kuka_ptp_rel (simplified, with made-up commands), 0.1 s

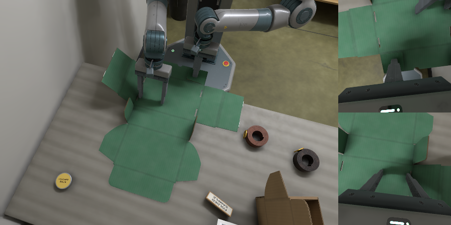R joints 8 -4 -16 91 -7 -81 16, 577 -104 818, 35 0 -94, 1 -100 0, 84. L joints 16 17 -61 106 11 -93 63, 412 42 817, 21 1 -98, 1 -100 -1, 0. Torso joints 934. Base. Camera 962 92 1686, -36 -11 -92, -29 96 0

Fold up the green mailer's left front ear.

R: GRIP(84.4)
L: GRIP(0.2)
